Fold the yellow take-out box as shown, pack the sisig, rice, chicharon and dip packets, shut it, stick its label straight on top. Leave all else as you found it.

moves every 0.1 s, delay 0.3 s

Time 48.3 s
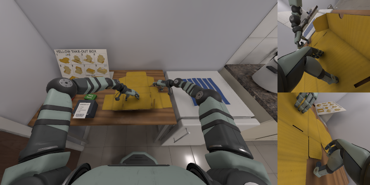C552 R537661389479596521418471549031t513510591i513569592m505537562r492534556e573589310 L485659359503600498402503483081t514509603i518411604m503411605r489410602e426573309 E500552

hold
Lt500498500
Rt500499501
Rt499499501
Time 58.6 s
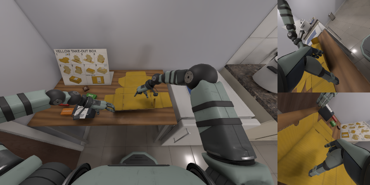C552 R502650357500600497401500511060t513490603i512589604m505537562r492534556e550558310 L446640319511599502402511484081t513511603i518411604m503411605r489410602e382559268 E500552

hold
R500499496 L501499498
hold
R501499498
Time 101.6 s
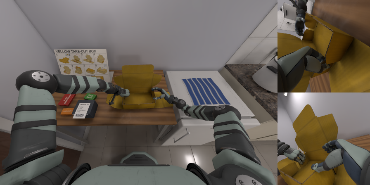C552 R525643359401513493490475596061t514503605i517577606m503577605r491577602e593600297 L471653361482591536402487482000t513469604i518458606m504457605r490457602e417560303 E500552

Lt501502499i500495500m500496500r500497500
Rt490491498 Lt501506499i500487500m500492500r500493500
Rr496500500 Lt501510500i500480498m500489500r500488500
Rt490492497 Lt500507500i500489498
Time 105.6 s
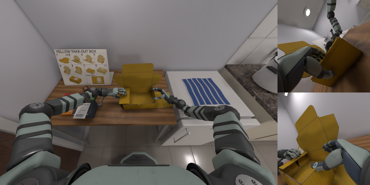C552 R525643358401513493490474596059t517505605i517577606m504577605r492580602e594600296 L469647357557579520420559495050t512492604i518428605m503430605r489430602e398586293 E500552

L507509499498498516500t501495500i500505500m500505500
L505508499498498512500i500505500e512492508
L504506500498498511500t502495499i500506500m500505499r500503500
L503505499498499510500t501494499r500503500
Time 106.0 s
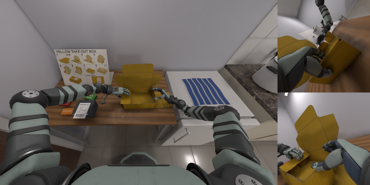C552 R525644358401513493490474596059t516506605i517577606m504577605r492580602e593601297 L471648357532593519407534490046t512487605i517429605m503429605r489433602e401575297 E500552

L501505499498499509500t501494499i500504500m500504500r500504500
L499506499498499509500t501493499i500504499r500503500
L499506500498500510500t501492499i500505499m500503500r500503500
L498504500496505507500t501492499i500506500m500504500
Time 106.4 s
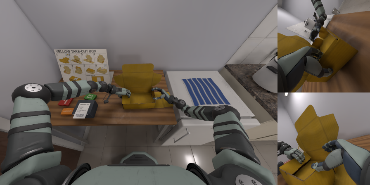C552 R525643358401513493490474596059t516505605i517577606m504577605r492580602e593600297 L472652357514598516402516487037t512484604i517435605m503435605r489437602e407570300 E500552

L498502499493510503500t501492499i500506500m500504500r500503499
L497501499491512501500t500491498i500506499m500504499r500503499
L497501498491511501500t500490498i500508498m500505499
L497502498494507506500t500489498i500510498m500506499
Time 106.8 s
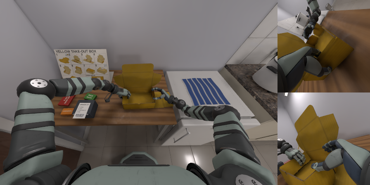C552 R525643358401513493490474596059t516505605i517577606m504577605r492580602e593600297 L471653357503599511400504491028t513478604i517438605m503438605r489439602e413568303 E500552

L498503498498503511500t500490497i500511498
L499504498500501514500t499489497i501512498m501506499
L499505498501500513500t499488497i501512498m501506499r500501500
L499504499501500508500t499487496i500512497
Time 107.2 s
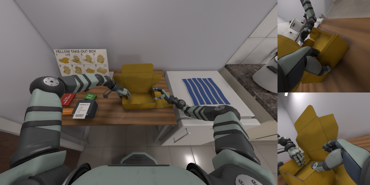C552 R525643358401513493490474596060t516505605i517577606m504577605r493580602e593600296 L470654356500600500400500503023t514475603i517439605m503440605r489442601e418568306 E500552

L499503498500500503500t500486496i500511497m500505499
Lt500484495i500512497m500505499r500501500
Lt500483494m500506498
Lt500482493i500513496r500502500
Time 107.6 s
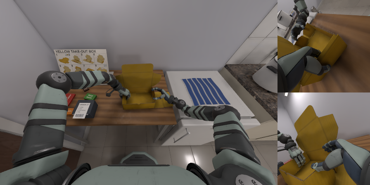C552 R525643358401513493490474596060t516505605i517577606m504577605r493580602e593600297 L470654356484599501401484504017t513473603i517444605m503444604r489443601e425564307 E500552

Lt500481493i500514496m500507498
hold
Lt501480492i499515495m501507498r500502500
Lt501478490i499516494m501508497
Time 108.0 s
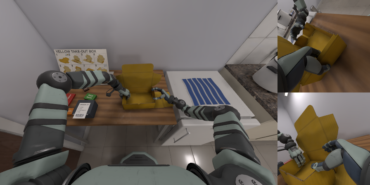C552 R525643358401513493490474596060t516505605i517577606m504577605r493580602e593600297 L470654356483599501402483504014t513471603i518444605m503445604r489444601e426563307 E500552

hold
Lt501476490i500517494m500509497r500502500
hold
L500502499t501475488i499518493m500509496r500503500
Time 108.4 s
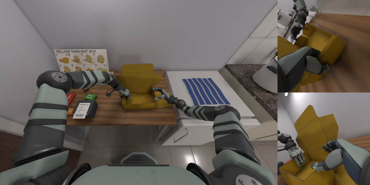C552 R525643358401513493490474596060t516505605i517577606m504577605r493580602e593600297 L470655356483599501402483504013t513471603i517445605m503446605r489446601e426563307 E500552

hold
R497504498 L500502499500500499500t502474487i499519493m501509496r500503499
R492503497 L500501499500500496500
R487496497499498497500t497503500i500496500m500497500r497496500 L499501499500500494500
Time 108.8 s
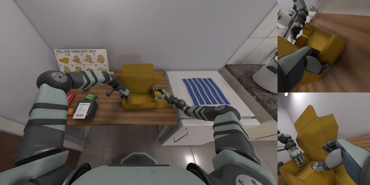C552 R525643358401513493490474596060t516505605i517577606m504577605r493580602e593600297 L470655356483599501402483504011t513470603i518446605m503447605r489448601e426563307 E500552

R484485497500495494500t498508500i500493500m500496500 L499501498500500493500
R485478497502492490500t500518498i500487499m500490499r498491500 L499500498500500492500
R489481496504487485500t501527495i500483498m500488498 L499500498500500492500
R491487495504483481500t501525494i500483498m500487499r500490500 L499500498500500493500t501476489i501519492m500510496r501503499
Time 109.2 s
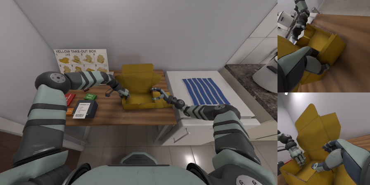C552 R521642357402517491487475596057t513506605i517575606m504576605r490578602e593595298 L469655356488599501401488504010t513469603i516446605m503447605r489449601e422565306 E500552

R492490496505483480500t499493501i500501500m500501501r500499500e489467508 L499500498500500493500
R491491496505483480500t499487503i500504501m500501501r500498500 L499499498500500492500
R491491496505483480500t499489503i500502501m500499501r500496500 L499499499500500492500
R490490496505483480500t499501501i500497500m500492500r500491500 L499499499500500495500t501480491i498518492
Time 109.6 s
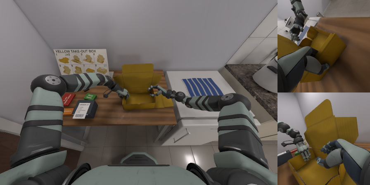C552 R517636355412540474462476589014t514532600i517556604m504562604r489569602e591579302 L469655355499600500400499504009t513468602i517446605m503447605r490449601e418568305 E500552

R490490495506482480500i500496500m500490500r500489500 L499499499500500500500t499487495i498514494m501507496r500503499
R490492495508483482500t500504500i500496500r500489500 L501500499500500504500m501508496
R488495494512484486500t500504500i500496500m500495500r500495500 L501500499500500505500t500487495
R486497492516485491500i500496500m500496500r500495500 L501500499501500504500t500485494i500515495
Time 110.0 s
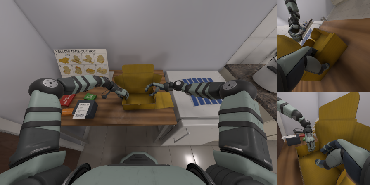C552 R514633353437565458434485574026t513521604i517559605m504560605r489563602e581564305 L469655355507600500400507504008t513468602i517446605m503447605r490448601e416570304 E500552

R484499491520485496500t500503500i500496500 Li500514495
R483500491522485498500t501505498 L500500499500500501500t500484494
R483501490522485498500t500499500i501500500 Lt501481492i500516494m501508496r500503499
R483501490522485499500t500501500i500499500 Lt502478490i500518493m501509496
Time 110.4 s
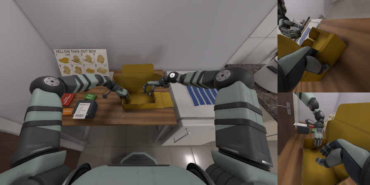C552 R510632351459582459418487556017t513524604i517555605m504554605r489555602e572557306 L469655355501600500400501504009t512469603i517447605m503448605r490449601e418568305 E500552

R484500490522485499500t501509498i500495499m500497499 Lt502477489i500519492r500504499
R484500490522485498500t502519494i499490497m500495498 Lt502476488i500520491m500511495
R484501490522485498500t500498500i500501500m500501500 Lt501479491i500518493m500510496
R479503492521486499500t499492502 Lt501480492i500517493m500509496
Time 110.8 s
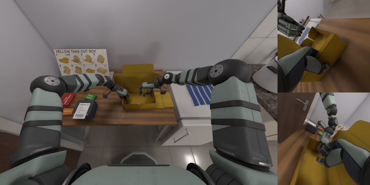C552 R502633348469594484407474525013t513527604i518553605m504552605r489553602e562549306 L470654355500600500400500504008t512468603i517447605m504448604r489449601e418567305 E500552

R470505495519489502500t499489503 Lt500486495i500514495m500507497
R461508498518491504500i500502501
R455510500516493505500 Lt501481492i500515494m501508496
R462508500512495505500 Lt502478490i500517493m501509496
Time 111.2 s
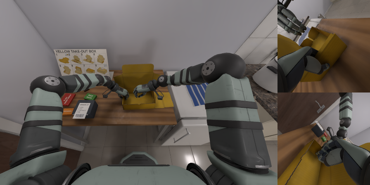C552 R493634345471595509404472495009t513530603i517551605m504552605r489553602e552547305 L469654355500600500400500504008t512468603i517448605m503449604r489450601e418567305 E500552

R481503499506498503500 Lt502475488i500519491m501510495r501504499
R496500499502500501500
Lm500511495r501505498
Li496518492
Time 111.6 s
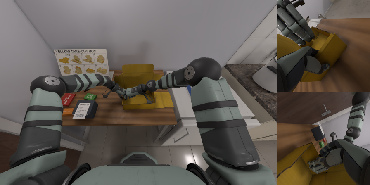C552 R477637346463590525408468480013t513526604i517553605m504552605r489553602e544552307 L470655355500600500400500504007t512468603i518448605m503449604r489450601e419567305 E500552

hold
hold
R503500499 Lt501477490i497516493m501509496
Lt501483493i498513495m501507497r500503499
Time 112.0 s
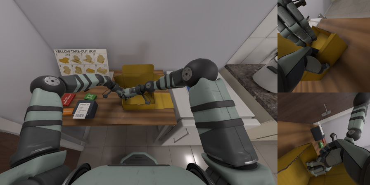C552 R476637346463589526408468480013t513526604i517553605m504552605r490552602e544552307 L469655355500600500400500504006t513468603i520449605m502450604r490451601e419567305 E500552

Lt501480491i498515494m502508496
Lt502477489i498517492m501509495r500504498
Lt502475488i498518492m501510495r500505498
hold
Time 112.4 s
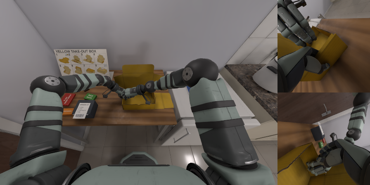C552 R477637346463589526408468480013t513526604i517553605m504552605r489553602e544552307 L470654355500600500400500504007t512468603i518449605m503450604r490451601e419567305 E500552

Li502518492
Ri500501500
Rt514506500i501509501m499506502r500501501
Rt533520492i503538497m499520505r500508502
Rt540535479i504554486m499554497r498535500
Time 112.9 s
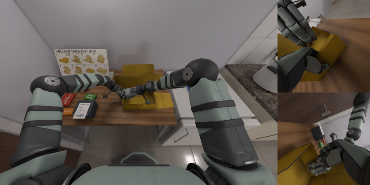C552 R477637346463589525408468480013t513526604i517553605m504552605r489553602e544552307 L470655355500600500400500504006t512468603i514450604m503450604r489451601e419568305 E500552

Rt528545467i504551479m500563484r496560487
Rt504544464i502533479m501550478r496556479
Rt491530476m501523485
Rt495513488i500504496
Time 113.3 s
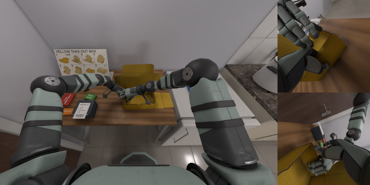C552 R477637346463589526408468480030t551550593i521596600m502590609r488574605e544551307 L470654355500600500400500504006t512468603i514450604m503450604r489451601e419568305 E500552

Rt496502500i499480512m500491507r500502499
Rt499490510i497438512m500452517r501479514
Rt493481517i496421482m501417494r504433512
Rt483474518i496442459m501424459r506415477
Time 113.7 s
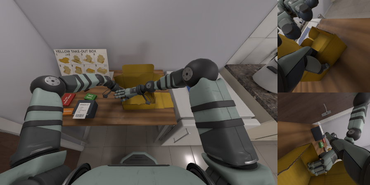C552 R477638346463589525408468480023t551585563i522618584m503624590r485619584e544552307 L470654355500600500400500504006t512468603i514450604m503450604r489451601e419568305 E500552

Rt483479513i498476461m503458449r505439453
Rt486489506r503477455
Rt493495502r501498481
Rt498496502i500500496m500500496r500500495
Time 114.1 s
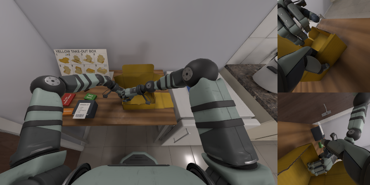C552 R477638346463589525408468480000t536562583i517535561m505534566r491533572e544552307 L470654355500600500400500504006t512468603i514450604m503450604r489451601e419567305 E500552

R498501499t499497501r500501497 Lt502480491i503515494m500508496
R489509497500501500500r500501497 Lt501485495i503512496m500506497r501504498
R482515496 Lt501489496i502509497m500505497r501503499
R485515497t500500499 Lt501491497i501506498m501504498
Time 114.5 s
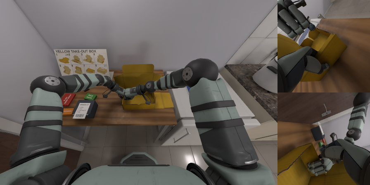C552 R476638346463589525408468480000t530556586i517535554m505534554r492531552e544552307 L470654355500600500400500504006t512468603i515450604m503450604r489451601e419567305 E500552

R494513498 Lt500492497i500505498m501503498r500502499
R500511499 Lt500494498i500504499m501503499r500502499
R502509499 Lr500501499
R502509499 Lt500495499m500503499
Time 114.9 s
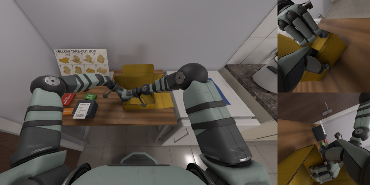C552 R471644345463589526407468481000t529555586i517535553m505534554r492532550e540556308 L470654356500600500400500504007t513469603i518449605m503450604r490451601e419567305 E500552

R502511499t500498503
R502513498500501499500t500497504 L500502498i500504499m500502499r500499500
R503516498 Li500503499
R504518498t500495506 L501502499r500498501
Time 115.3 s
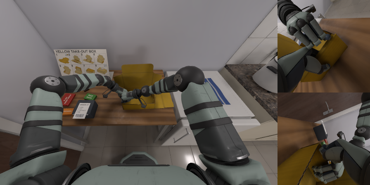C552 R470647345463589526408467481000t529558581i517535553m505534554r492532550e540559309 L469654356500600500400500504009t512470604i518449605m503450604r490451601e418568305 E500552

R504520498t500494507 L502502500m500501500
R504521498t500493509 L501502500500501500500
R503523497t500492511 L501502500
R503524497t500491513i500500499 L501502500
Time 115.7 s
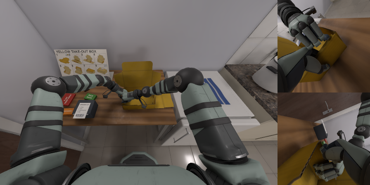C552 R471648346461589526408465482000t528560578i517536553m505534554r492532550e541562311 L469655356500600500400500504007t512470604i518450604m503451604r490450601e419568306 E500552

R503525497t500490515i499500499 L501503500
R503525497t501487517i499500498 L501502500500501499500
Rt501486519i499500498
Rt500484520i499499498
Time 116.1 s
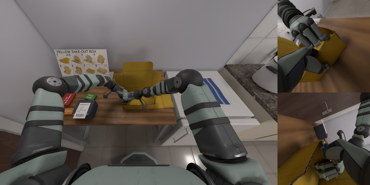C552 R472649347460588525408464482000t528562576i518537553m505534554r492532550e541564311 L469656356500600500400500504007t512470604i518450604m503451604r490449602e419569307 E500552

Rt500482522i499499498 L500501500
R501517497t500479523i499499497 Lt501494499
R498497497t500477524
R496479497t500475525r499500499
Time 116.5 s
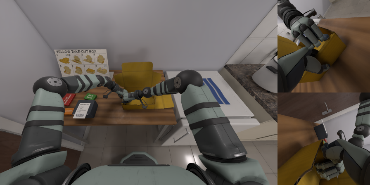C552 R472650347460588525409463482000t529563576i517538552m505534554r492532550e541564312 L469656356500600500400500505007t512470604i518451604m503451604r490449602e419569307 E500552

R502474499503500497500t499475520i499499497 Lt501494498i500502500m500501500
R511478500i499499498 Lm500502500
R510487499t499498499i499498499
Rt501512490i499499499r501500501 Lm500503499
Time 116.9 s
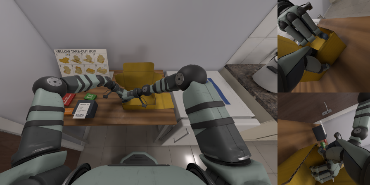C552 R472643345463590525407467482000t530548597i516537550m505534554r491532549e541558309 L470656356501600500400501505006t512469604i518450604m503451604r490449602e419569306 E500552

Rt501515487i500500499 Lt501496499
Rt501512489 Lt501497499i500501499m500502499
R505498498499501499500 L498500498t501494498i500503499
R522491497495504495500t500503496 L491499495t502486495i499507498m500504498r500501500
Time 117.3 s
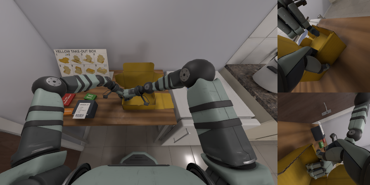C552 R474639345464589526407468481000t529545597i515536548m505533554r492532549e542552307 L470656355500600500400500505006t512469604i518450605m503451604r490449602e419569305 E500552

R538485497491507490500t500502497 L483499493t503479491i499512496m501507497r500502499
R544483496489509489500 L480498492
R545486497489509490500 L482498492m501508497e489500495
R547493501491508495500 L490499495e494504498
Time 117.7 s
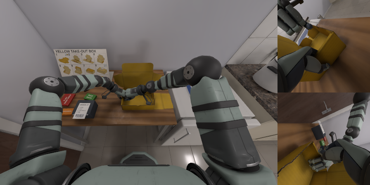C552 R481637344470592523405472487000t529554588i516536547m505534554r492532550e544549305 L467656354500600500400500505005t513468604i518450605m503451604r490450602e418568304 E500552

R549500506494508500500 Lt501486495i499509497m500505498
R551503508496508502500 L502499500t500496499i500502499m500501499
R551503508496508502500 L503498500500501501500t500499500i501500500m500500499
R549503507495508502500t499500499 L502498499500502501500t500500499i500499500m500499500r500499500
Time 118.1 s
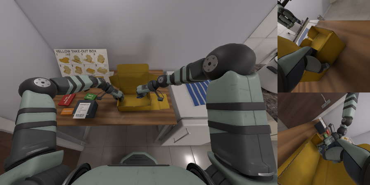C552 R504632345482598512402482505000t529555587i516536547m505534554r492532550e555539301 L461656352501600500400501505005t513468604i518450605m504451605r490451601e413567302 E500552

R548503507496508501500 L501494498500502500500t500499499i500501500m500501500
R547504507496507501500 L501477499i499501500m500501500
R546508508497507502500 L501460499t500501500i500499500m500498500r500498500
R541519509499506502500 L506456499499498500500t500505500i500494500m500494500r500494500
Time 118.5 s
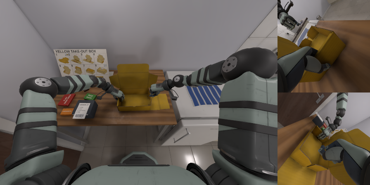C552 R525634349481598508404480518000t529555586i516536547m505534554r492532550e569541300 L461655352500600500400500507008t513470604i518449605m504450605r490451601e413566302 E500552

R536529510500505502500 L514462499499495500500t500503500i500497499m500497500r500497501
R534533511500504502500 L528475499498490500500t500505500i500496500m500496500r500495501
R531530510501504502500 L538489499497486500500
R518518505 L538509499498485500500t500507500i500495500m499495500r500494500
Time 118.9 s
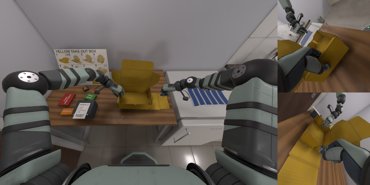C552 R544642354479597506406478527000t529555586i516536547m505534554r492532550e580552302 L464638352500600500400500504015t513473604i518445605m504446605r490446601e412556299 E500552

R505505500 L532525498499488500500t500509501i500493500m499492501r500491500e511521512
L519536498500492499500t500511501i500490500m499490501r500489500
L508538499500495499500t500512500i500489500m500489500r500489500
L503523499t500512500i500489500m500488500r500489500
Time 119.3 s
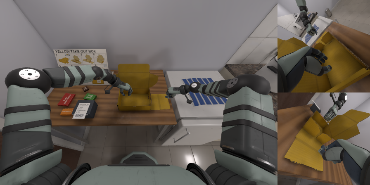C552 R552650357477597508408475530000t529555586i516536547m505534554r492532550e585562302 L478638352500600497401499486023t513478604i518442605m504443605r490442602e415556301 E500552

L501507499t500512500i500489500m500488500r500489500
Lt500512500i500489500m500488500r500489500
Lt500512500i500489500m500489500r500489500
Lt500511499m500489499r500489500
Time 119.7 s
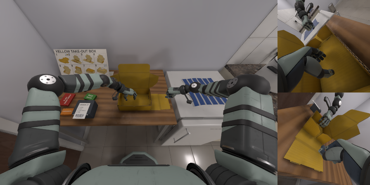C552 R552650357477597508408476530000t529555586i516536547m505534554r492532550e586562302 L483651352501600496402500479054t513493605i518427605m503427606r490426602e418566304 E500552

Lt500510499i500492499m500491500r500493500
R498499499 L498498499r500495500
R497498499 L498498498
hold
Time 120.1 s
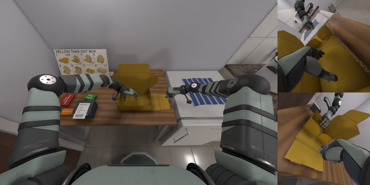C552 R552650357477597508408476530000t529555586i516536547m505534554r492532550e585562302 L482651352501600496402500480078t513506604i518416605m503414605r490414602e418566305 E500552

hold
hold
Rt500499501i499498502
Rt499488511i500494519m500501501
Rt494469519i500506543m500500502r500500502
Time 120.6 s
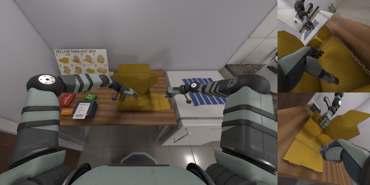C552 R551650357477597508408476530000t529555586i516536547m505534554r492532550e585561302 L482650352501600496402500480081t513510603i518411604m503411606r489410602e418565304 E500552

Rt492451518i500537551m500501504r500501504
Rt486449508i496556535m500502507r500502505
Rt488463499i495549512
Rt492480496i498526500
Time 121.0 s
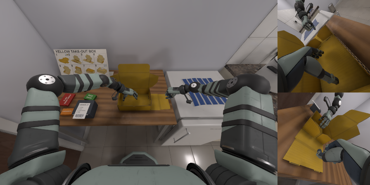C552 R551650357477597508408476530000t525527604i517540589m505534556r492532551e585561302 L482650352501600496402500480081t513510603i518411604m503411606r489410602e418565304 E500552

Rm500501502r500500501
hold
Ri500500501
Rt500499500i500500501
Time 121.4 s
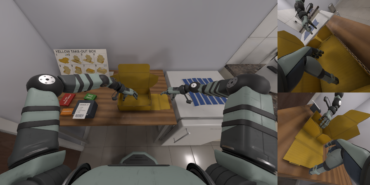C552 R551650357477597508408476530057t514492604i512588602m505536562r492534555e585561302 L482650352501600496402500480081t513510603i518411604m503411606r489410602e418565304 E500552

hold
hold
hold
Ri501500501
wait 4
